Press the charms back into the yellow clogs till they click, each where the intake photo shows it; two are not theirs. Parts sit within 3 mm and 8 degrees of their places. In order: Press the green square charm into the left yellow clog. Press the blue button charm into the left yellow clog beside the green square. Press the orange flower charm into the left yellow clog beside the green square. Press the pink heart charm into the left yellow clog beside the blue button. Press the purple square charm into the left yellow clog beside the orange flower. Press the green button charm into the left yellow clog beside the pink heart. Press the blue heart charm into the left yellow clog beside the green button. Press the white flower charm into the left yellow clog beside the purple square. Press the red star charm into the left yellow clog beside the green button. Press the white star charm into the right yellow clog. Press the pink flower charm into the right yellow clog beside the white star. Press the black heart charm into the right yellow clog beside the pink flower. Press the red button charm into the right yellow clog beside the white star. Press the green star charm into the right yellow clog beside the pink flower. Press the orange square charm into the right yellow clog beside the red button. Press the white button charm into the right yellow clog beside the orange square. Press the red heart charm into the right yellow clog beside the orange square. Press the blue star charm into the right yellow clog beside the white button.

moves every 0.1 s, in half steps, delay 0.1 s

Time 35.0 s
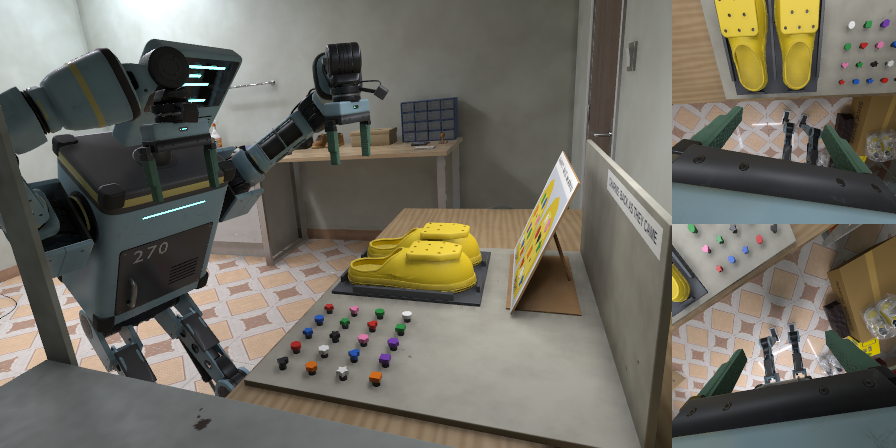C516 R428536451500600500438499421110e366504411 L507535507500600500439500421110e488507576

hold
R500494500e509510495 L500494500e507508498
R499482502e525520489 L499480502e515514492
R499468502e533518488 L500466500498500499500e517510488
R500454500498500499500e534508494 L500452500e510490488
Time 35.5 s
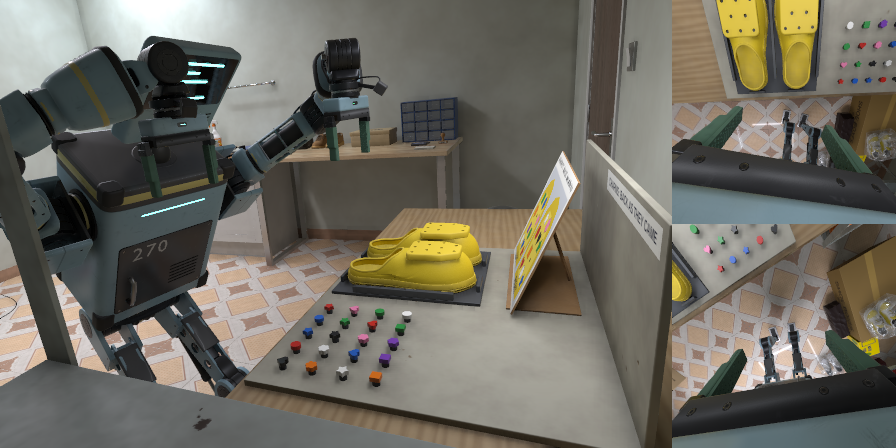C516 R428532452500600500438500421110e371507410 L507531507500600500439500421110e490509574

R500442500e527490502 L499442502e499468489
R499450502e512474505 L497448500e494458495
R497456500e501462506 L499456502e493456499
R500460500e496458505 L500460500e494458501
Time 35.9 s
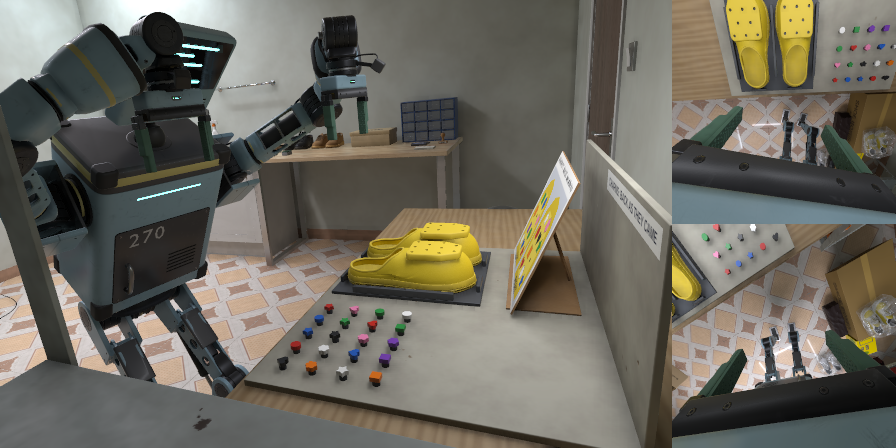C516 R428522452501600499438500421110e374504410 L506520507500600500439500421110e490503573

R500458500e495456506 L501460498e494458498
R500458500e495456506 L501458498e494458498
R501464498e496460505 L500464500e494460501
R503476500e495466503 L501478498e496464502
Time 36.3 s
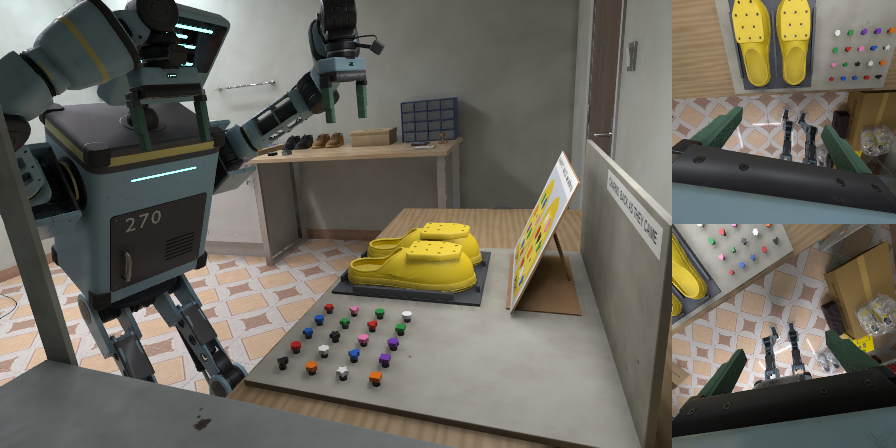C516 R428513452500600499438500421110e373495411 L506511507500600500439500421110e488494572

R504494498502500501500e497484500 L504496498502500501500
L503504500
L501504498
hold
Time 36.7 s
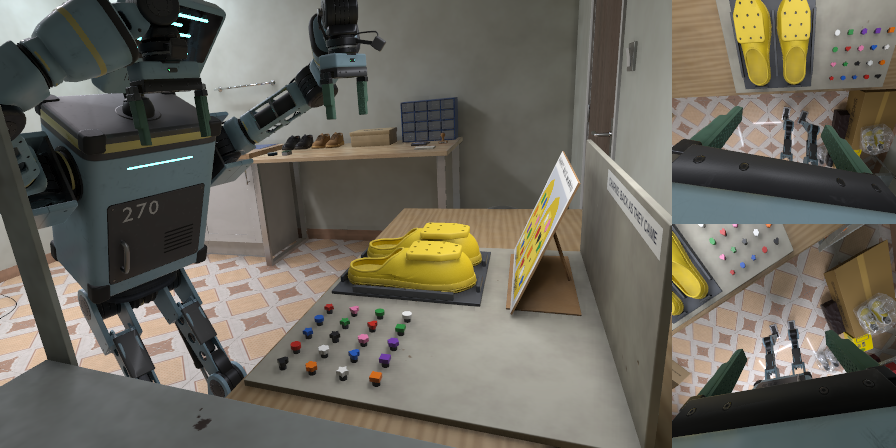C516 R429512451499600500438500421110e372491412 L507511507499600501439500421110e488489573

hold
hold
R500500500 B507497493
B520492481
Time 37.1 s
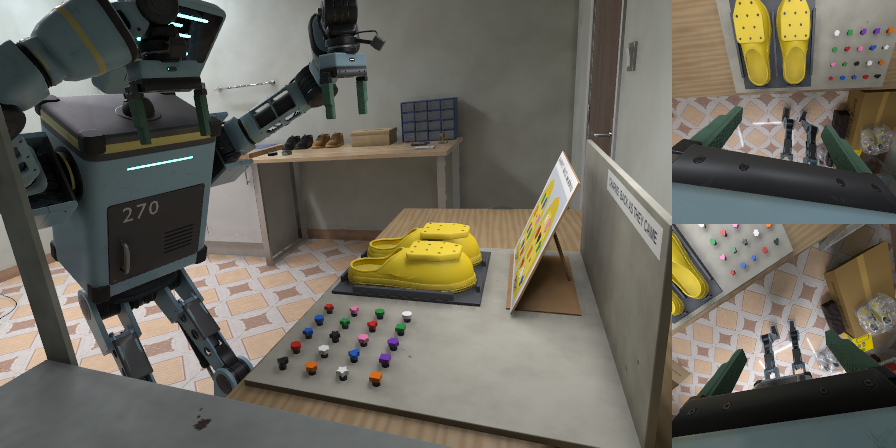C516 R428511451500600500438500421110e372491412 L507510507500600501439500421110e488489573

B534485468
B545480459
B551477453
B551476452
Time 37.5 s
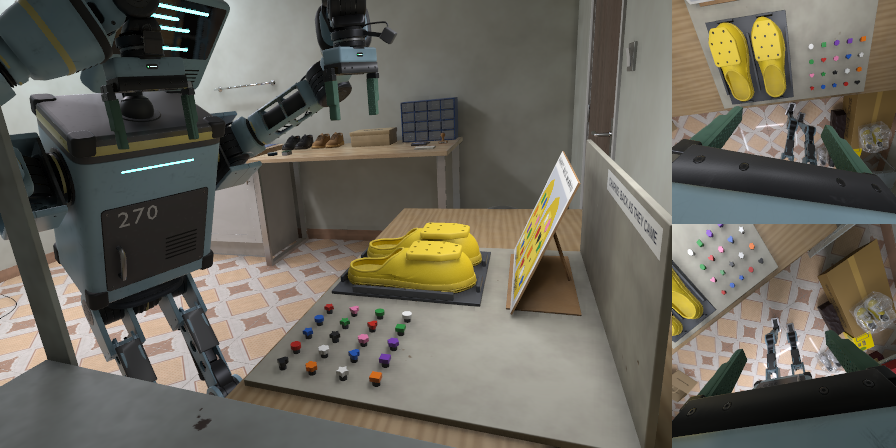C516 R427511430500600500431500428110e368491399 L511510477500600500431500428110e497489550

B545478456
B536484465
B523490478
B509496491
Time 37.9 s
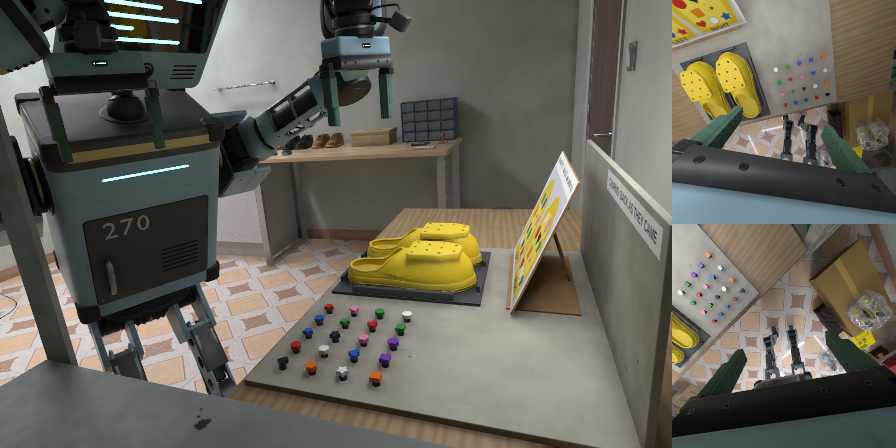C516 R423512404500600500422500437110e360491380 L511510440500600501423501437110e507489512

hold
hold
hold
hold
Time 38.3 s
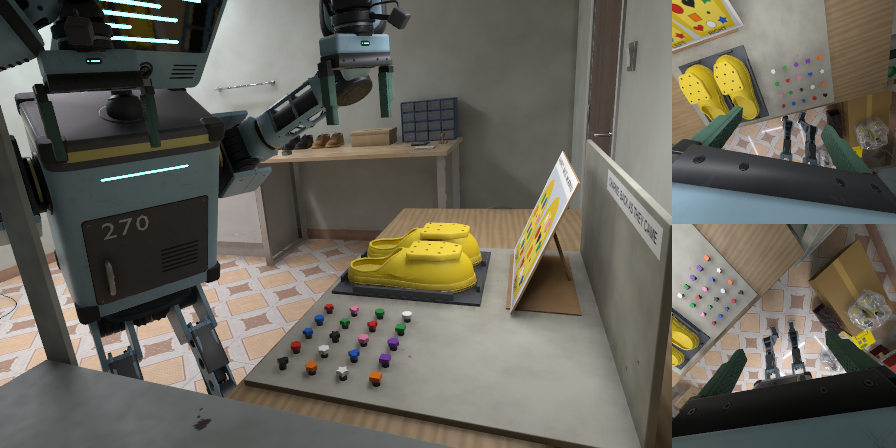C516 R422511405500600500422500437110e358491378 L511510441500600500422500437110e508489508

hold
hold
hold
L501510498500494500460
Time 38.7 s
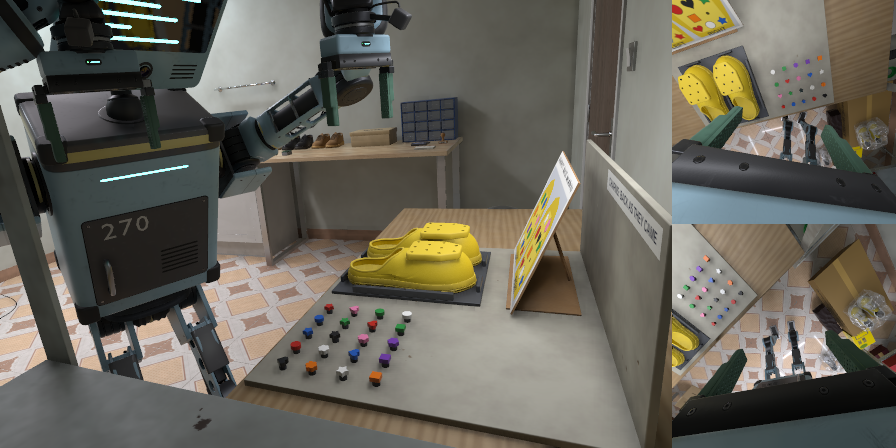C516 R422511404500600500422500437110e358491378 L511510440500600501422500437110e508489508

L505522494500488500460e502502507
L512542489500484500460e504502508
L515558489500484500460e508512509
L516580487500484500460
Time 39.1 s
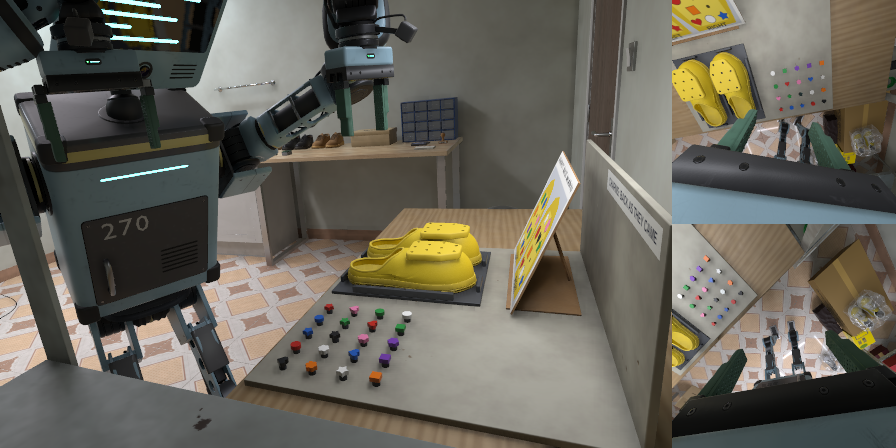C516 R422511404500600500422500437110e358491378 L513518438500600501429500429058e509491509

L519592487500484500474
L517598486499484502500
L514600486497486500500
L512600489498486499500
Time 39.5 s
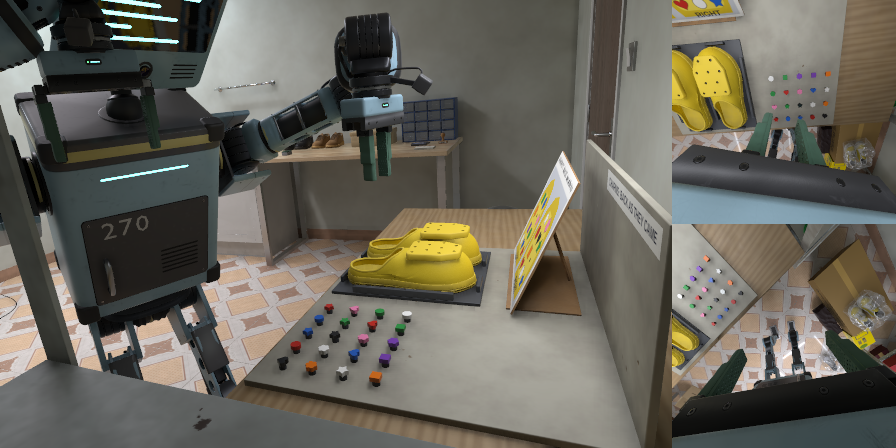C516 R422511404500600500422500437110e358491378 L516537435499600500437500422032e512498510

L510598491500484500500e510534500
L509600492500484500500
L508600494500484500500
L507600495500484500500
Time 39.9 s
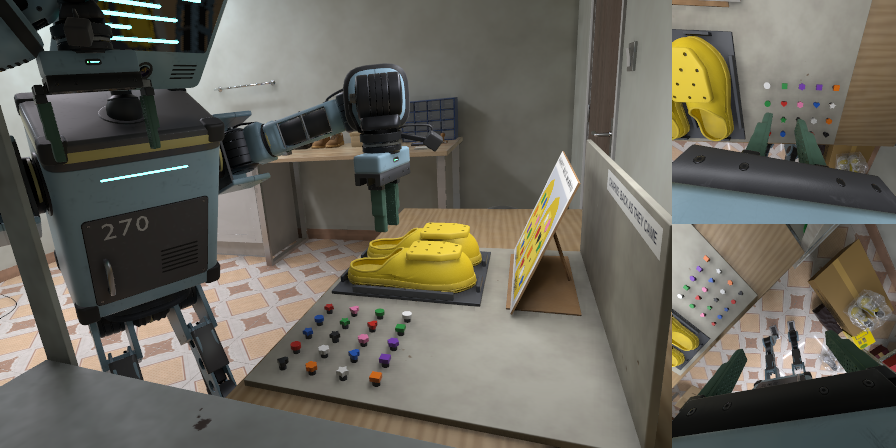C516 R422511404500600500422500437110e358491378 L519558433500600501446500416032e514506510

L507600495497484500500
L504600495497486500500
L503596497500486500500
L503586497500484500500
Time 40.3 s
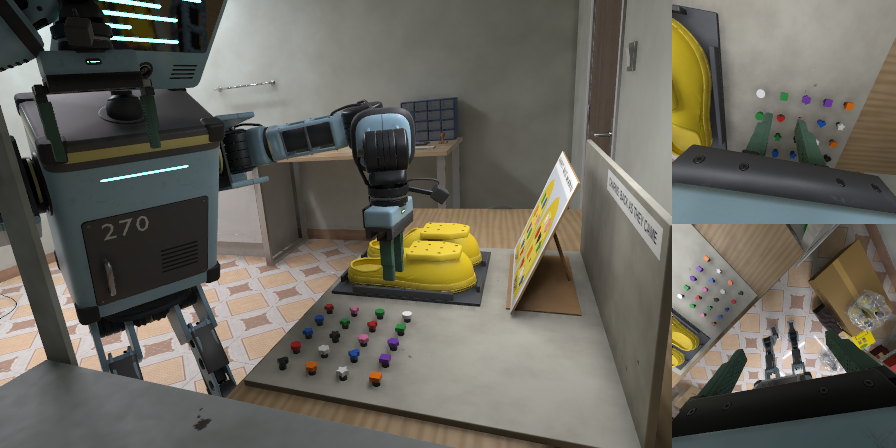C516 R422511404500600500422500437110e358491378 L520580433500600500456500410032e516516509

L501572498500486500500
L500550500500492500500
L500530500
L500514500
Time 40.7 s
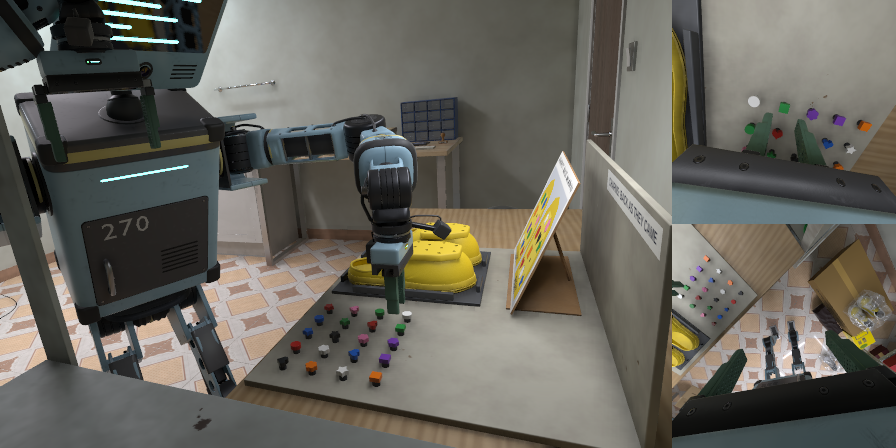C516 R422511404500600500422500437110e358491378 L520594432500600500464500407032e516524507

hold
hold
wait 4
L504522498
L507542498
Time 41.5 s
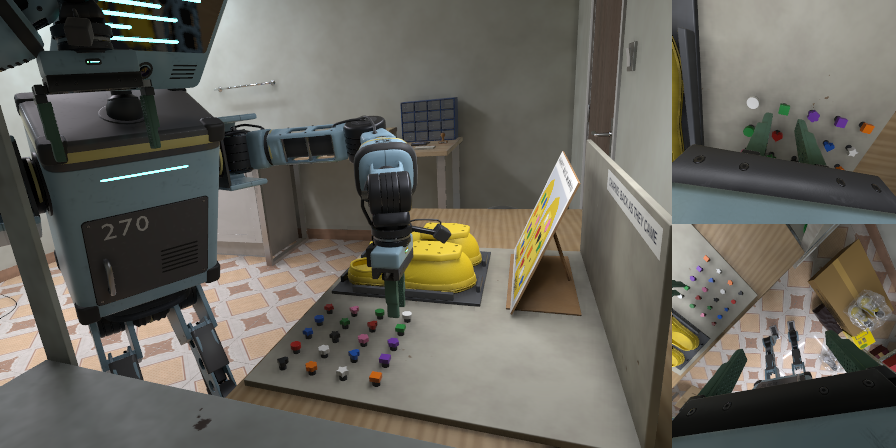C516 R422511404500600500422500437110e358491378 L520595432500600500464500407032e516524507

L506542499
L504526498
L500516500
L498508499
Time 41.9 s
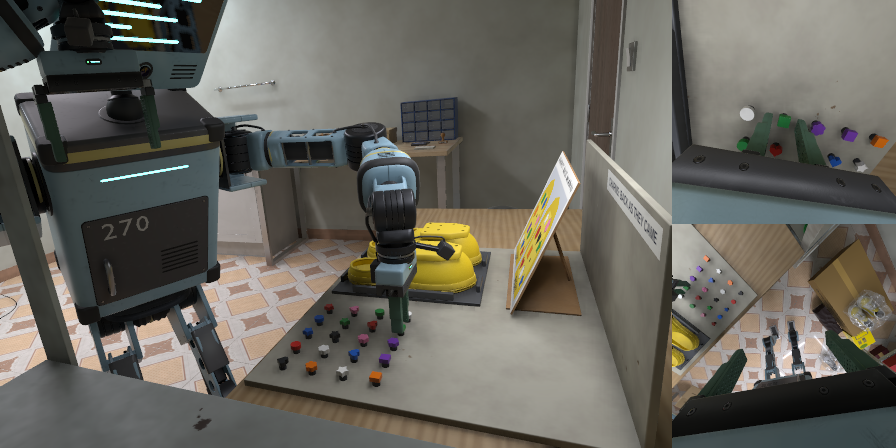C516 R422511404500600500422500437110e358491378 L521603432500600500464500407032e516528506

hold
hold
L500500500500498500468
hold
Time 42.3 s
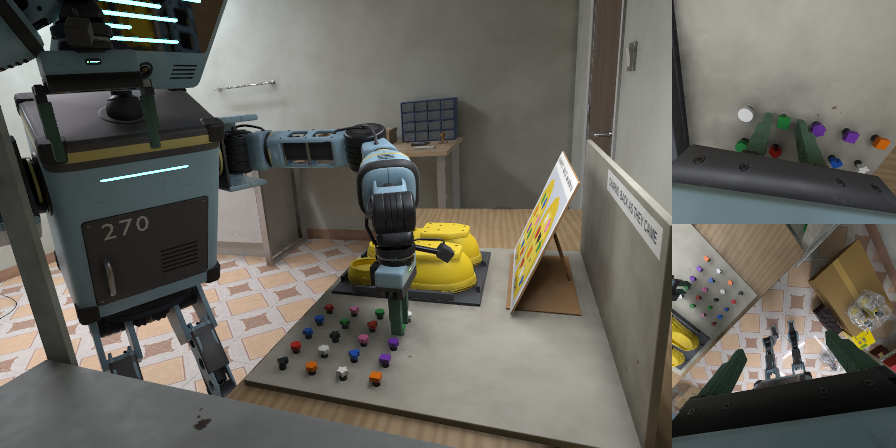C516 R422511404500600500422500437110e358491378 L521603432500600500464500407030e516529506

hold
hold
hold
hold
L500490500
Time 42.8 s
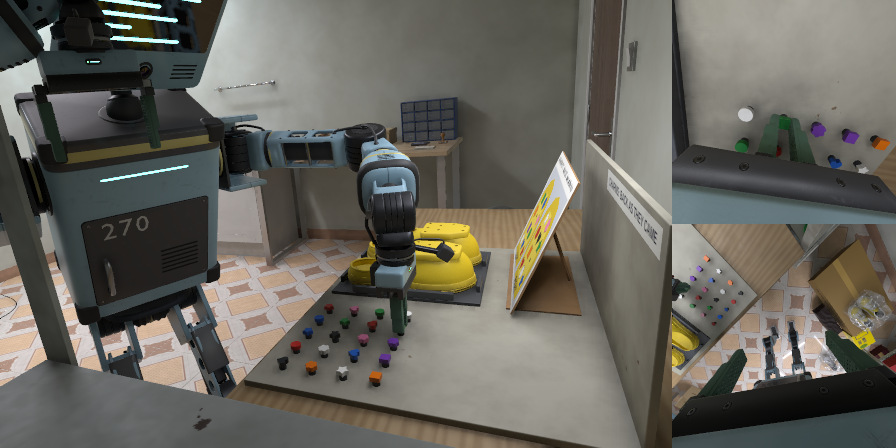C516 R422511404500600500422500437110e358491378 L521603432500600500464500407015e516529506

L502476501
L505454509
L510440519
L525432536
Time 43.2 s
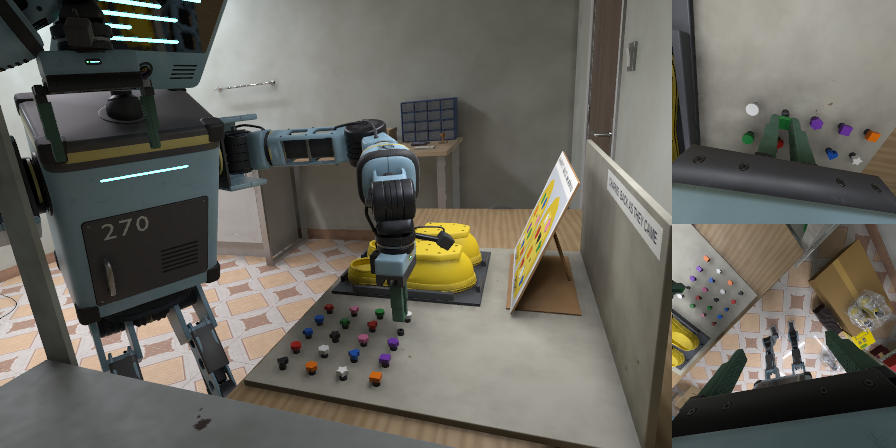C516 R422511404500600500422500437110e358491378 L522595434500600500464500407015e516525509

L536430553500502500500
L545438568
L550450575e507476573
L551460579e504482571
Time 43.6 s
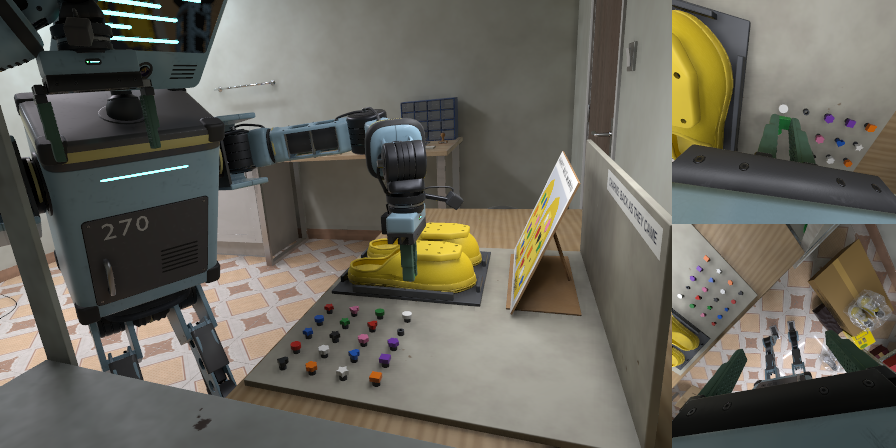C516 R422511404500600500422500437110e358491378 L530583445500600500464500407015e518520519

L553464580e501490571
L554472582e498492568
L555478584
L556478586501502498500
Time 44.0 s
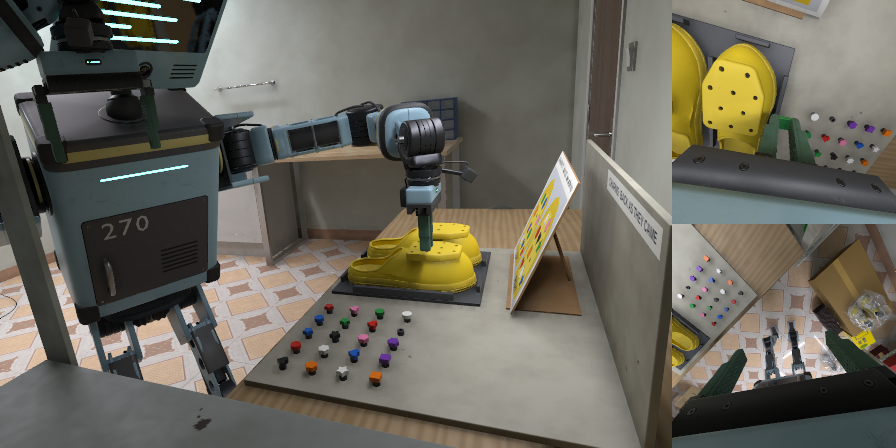C516 R422511404500600500422500437110e358491378 L542575465499600500464499407015e518517538

L556482586
L557486584
L557490584
L556492586
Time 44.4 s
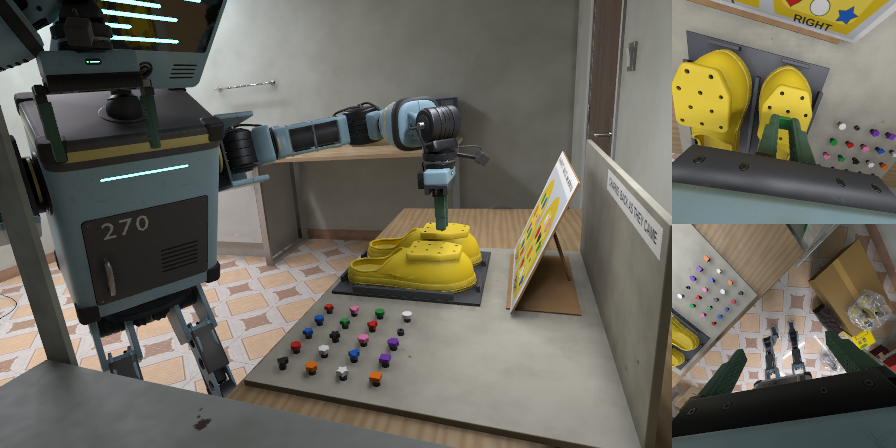C516 R422511404500600500422500437110e358491378 L553572481500600500463500407015e517518548

L556494586
L556500586
L555504584
L550508575
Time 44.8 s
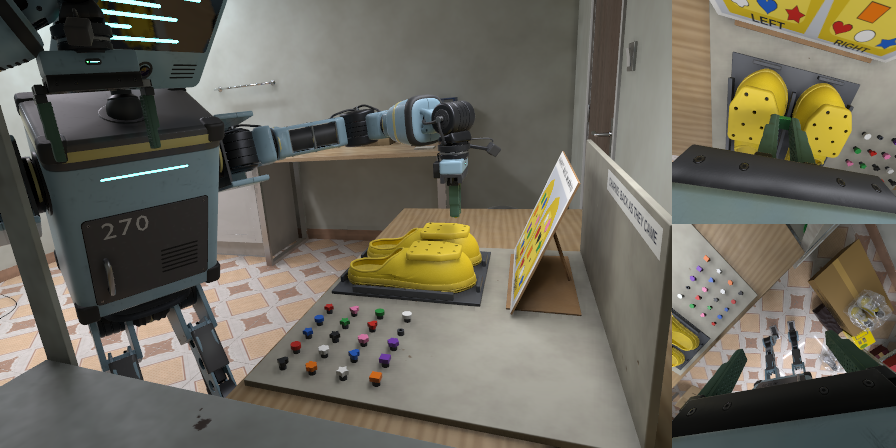C516 R422511404500600500422500437110e358491378 L566572502499600500463499407015e514521558

L541510560501502498500
L526514540
L515514523
L508510509
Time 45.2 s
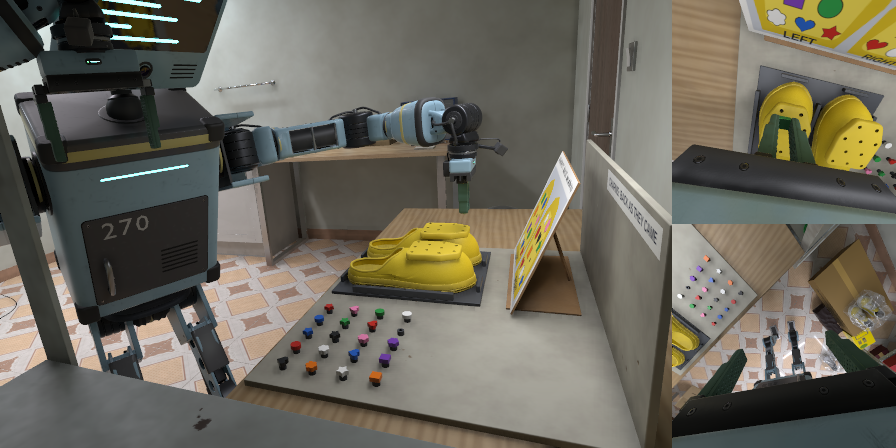C516 R422511404500600500422500437110e358491378 L572574512500600500462500408015e513522561

hold
hold
hold
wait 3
L496512499
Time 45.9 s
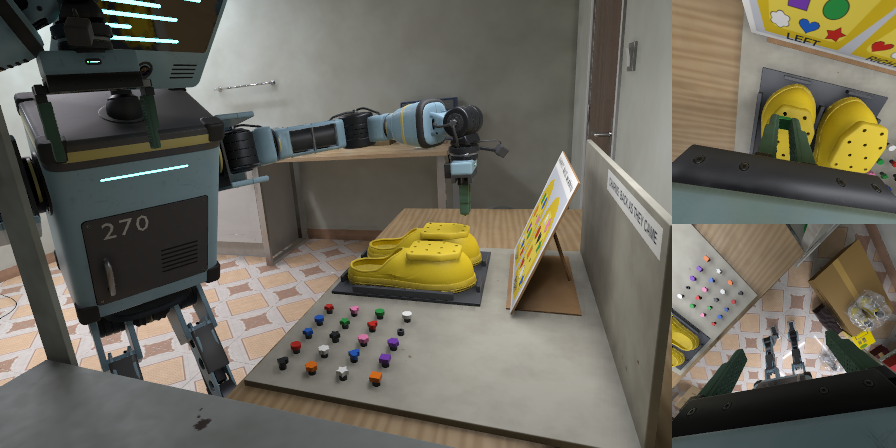C516 R422511404500600500422500437110e358491378 L573575512500600500462500408015e513522560

L494524498
L496528499
L498524499
L500516500
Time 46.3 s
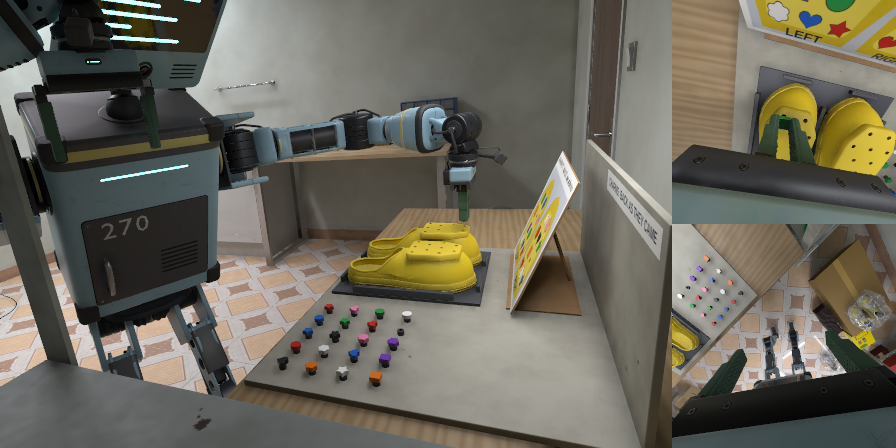C516 R422511404500600500422500437110e358491378 L572580512500600500462500408015e513523561

L500512500
L500510500
L500508500
hold
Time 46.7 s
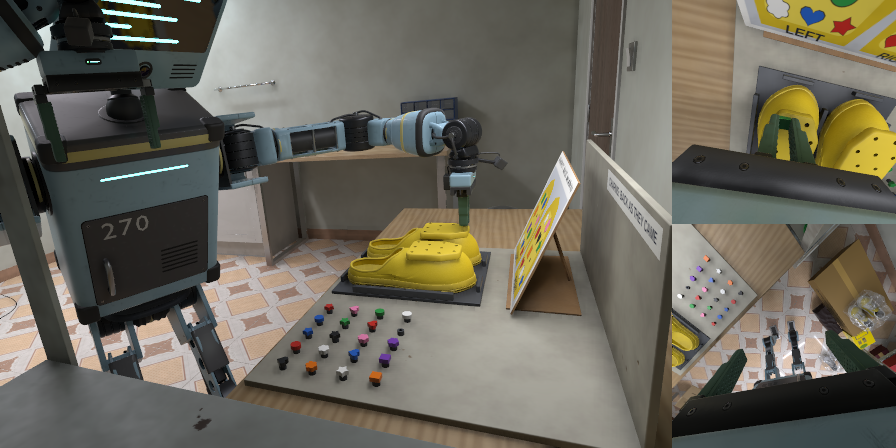C516 R422511404500600500422500437110e358491378 L572582512500600500462500408015e513524561

hold
L500510500
L500520500
L499526502e499500502
L496530502500500503500e501498498
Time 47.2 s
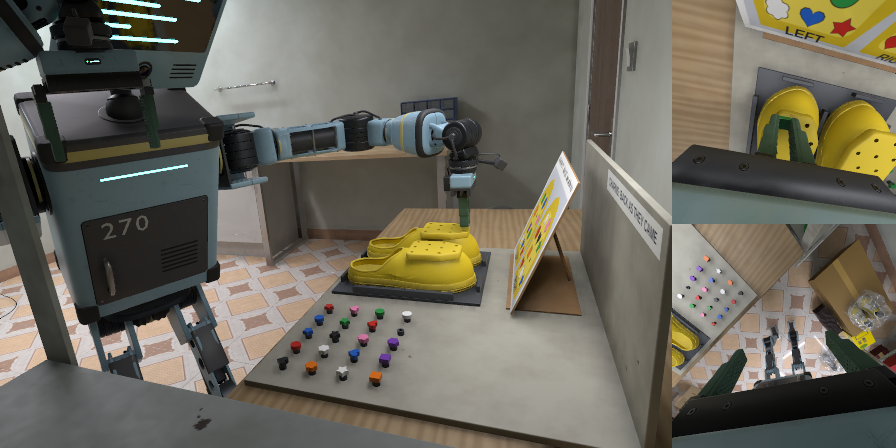C516 R422511404500600500422500437110e358491378 L572582512501600500462500407015e513524561

L496530502
L496530502
hold
hold
L496512502
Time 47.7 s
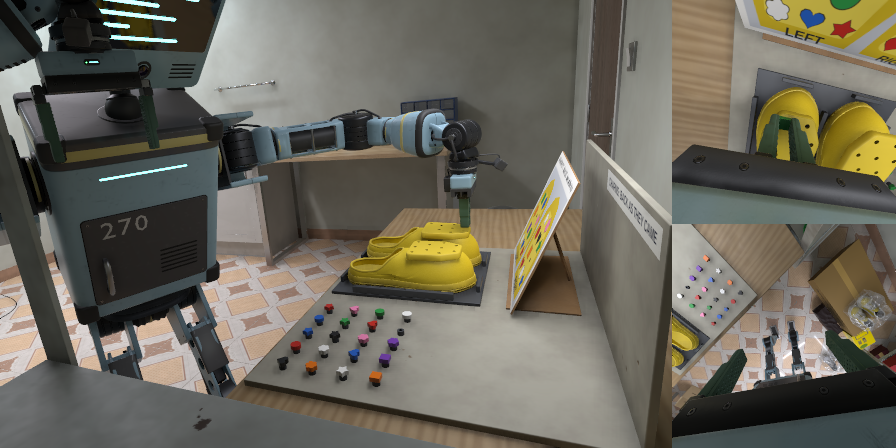C516 R422511404500600500422500437110e358491378 L573583512501600499462500407015e513523561

L496498502
L496496502
L497496500500500500510
L498496499500500500503
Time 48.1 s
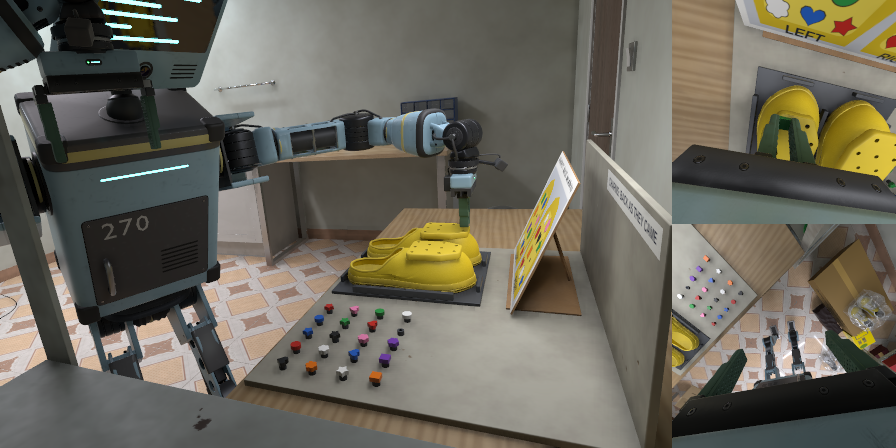C516 R422511404500600500422500437110e358491378 L572582512500600500462500408015e513523561

L500494500
L500486500
L497476497
L474470481
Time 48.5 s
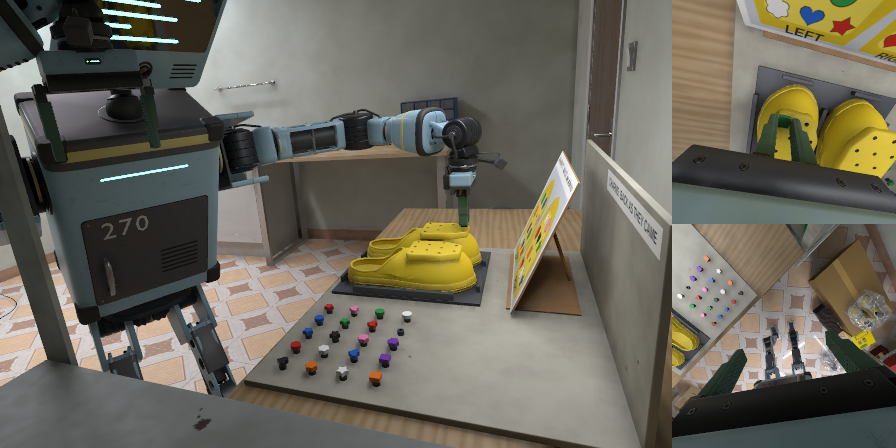C516 R422511404500600500422500437110e358491378 L572580512500600500462500408018e513522561

L448470465500500500514
L427476450
L415486440
L409494435
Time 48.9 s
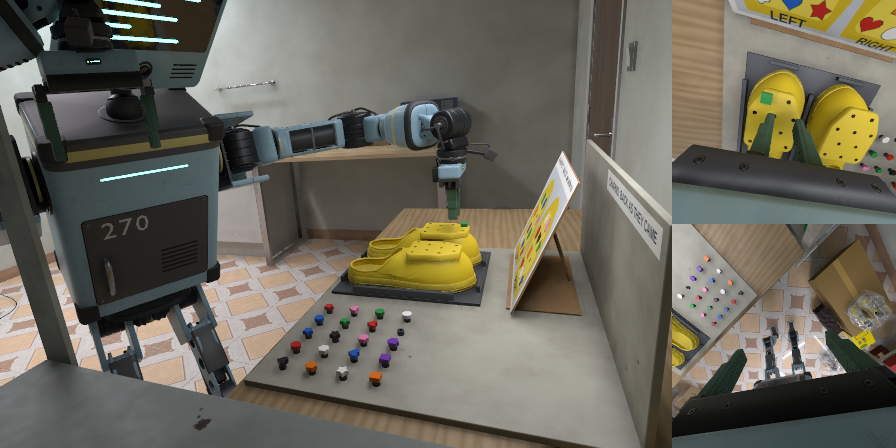C516 R422511404500600500422500437110e358491378 L562575505500600500462500407032e512522563

L407498433
L407502433e508494484
L407506433e510488475
L409508435
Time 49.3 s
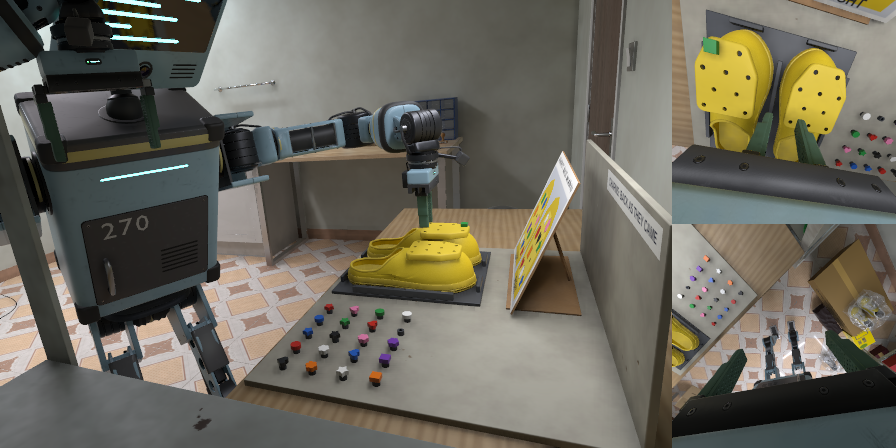C516 R422511404500600500422500437110e358491378 L540574489500600500462500407032e513521560

R500500500 L409510435
L407514436
L409516435
L409518435e515492435
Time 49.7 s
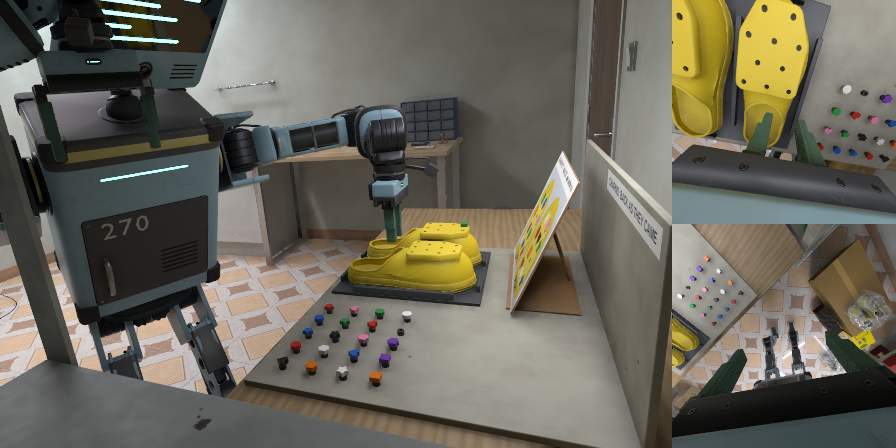C516 R422511404500600500422500437110e358491378 L523576477501600500462500407032e515520553

L410522436e513490431
L412526437499500502500e510492425
L412530437
L413538438
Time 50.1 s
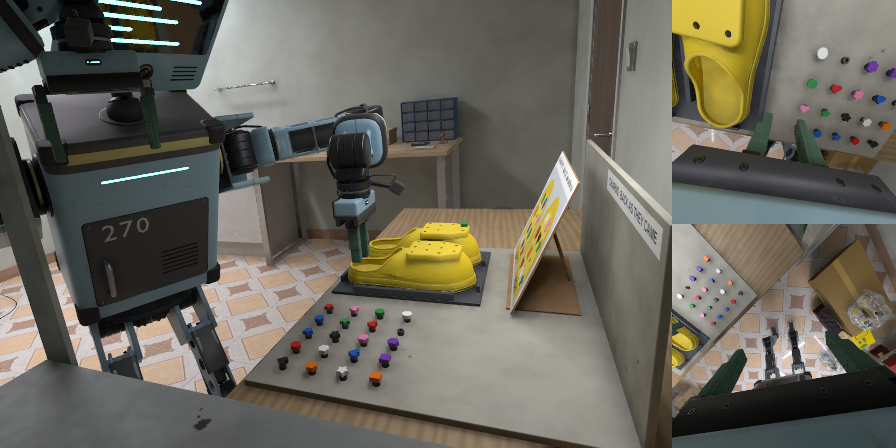C516 R422511404500600500422500437110e359491378 L504581463500600500462500407032e518518538

L418548442
L432552451499500502500
L450556463e493522440
L471548479e494516461
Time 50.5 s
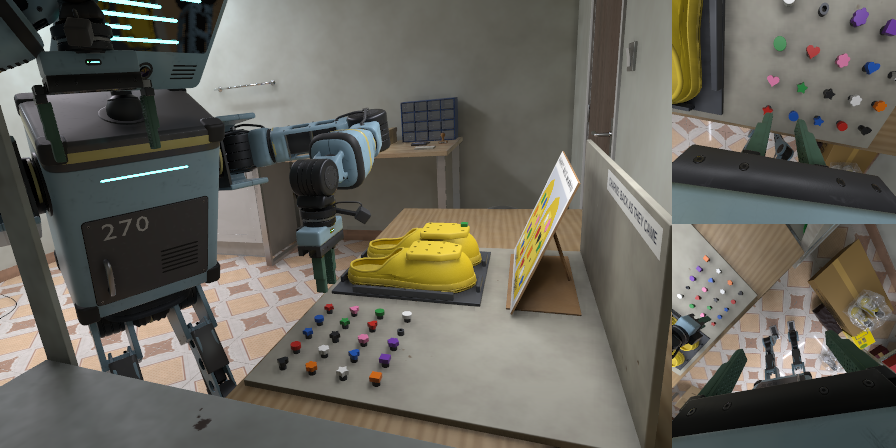C516 R422511403500600500422500437110e358491378 L485592449500600500462500407032e518523516

L489534491
L498518499
L500506500
hold
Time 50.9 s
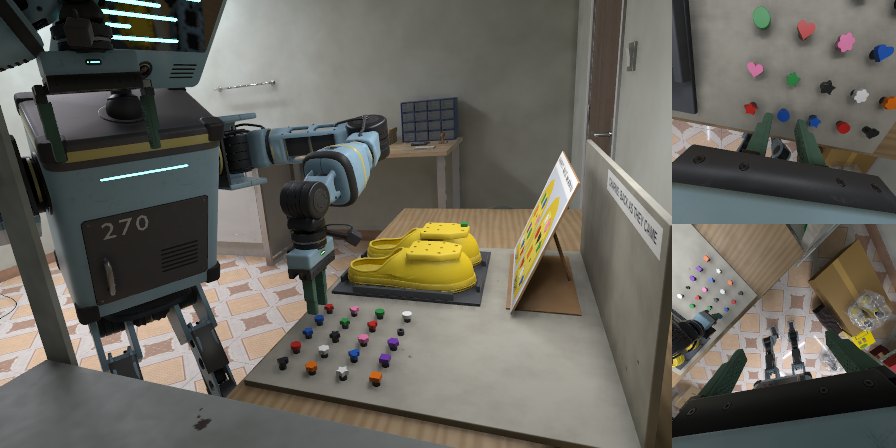C516 R422511404500600500422500437110e358491378 L483598447500600500462500407032e517524514

hold
hold
L500512500
L499522502
L499524502
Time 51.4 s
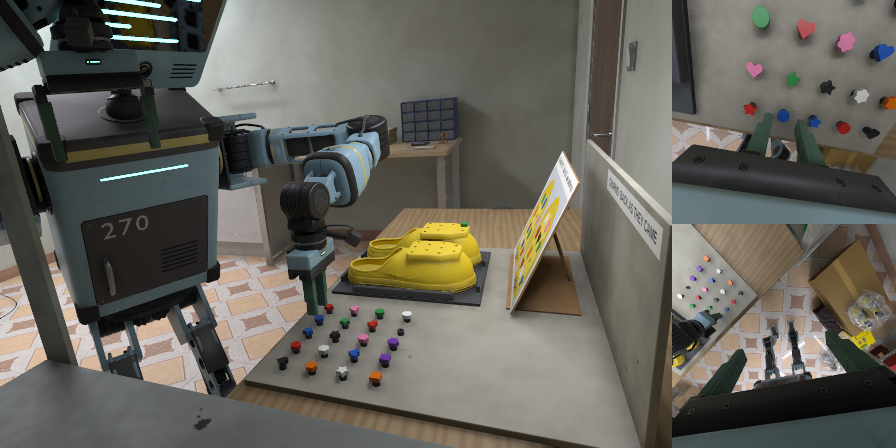C516 R422511404500600500422500437110e358491378 L483599447500600500462500407032e517525514

L500518500
L500512500
L500508500
hold
